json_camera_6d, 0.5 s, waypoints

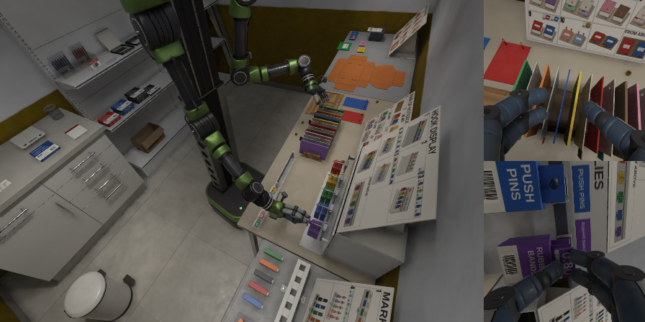R 248 234 866, 85 27 -45, -19 -65 -74, 5, tips 0 -9 144, 12 14 148, -12 14 148. L 456 -326 1210, 69 62 38, -37 75 -55, 36, tips 0 27 145, 12 -26 147, -12 -26 147. Base. Camera 996, -12 -63 -77
{"right": {"position": [0.248, 0.234, 0.866], "rotation": [0.493, -0.709, 0.505, -0.185, -0.652, -0.735], "gripper": 0.005, "thumb": [0.000, -0.009, 0.144], "index": [0.012, 0.014, 0.148], "middle": [-0.012, 0.014, 0.148]}, "left": {"position": [0.456, -0.326, 1.210], "rotation": [0.627, -0.239, -0.741, -0.368, 0.748, -0.552], "gripper": 0.036, "thumb": [0.000, 0.027, 0.145], "index": [0.012, -0.026, 0.147], "middle": [-0.012, -0.026, 0.147]}, "base": [0.000, 0.000, 0.000]}

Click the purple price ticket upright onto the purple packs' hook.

{"right": {"position": [0.247, 0.234, 0.866], "rotation": [0.491, -0.708, 0.508, -0.180, -0.652, -0.736], "gripper": 0.000, "thumb": [0.000, 0.017, 0.128], "index": [0.012, -0.012, 0.135], "middle": [-0.012, -0.012, 0.135]}, "left": {"position": [0.459, -0.323, 1.209], "rotation": [0.629, -0.237, -0.741, -0.368, 0.748, -0.552], "gripper": 0.036, "thumb": [0.000, 0.027, 0.145], "index": [0.012, -0.026, 0.147], "middle": [-0.012, -0.026, 0.147]}, "base": [0.000, 0.000, 0.001]}
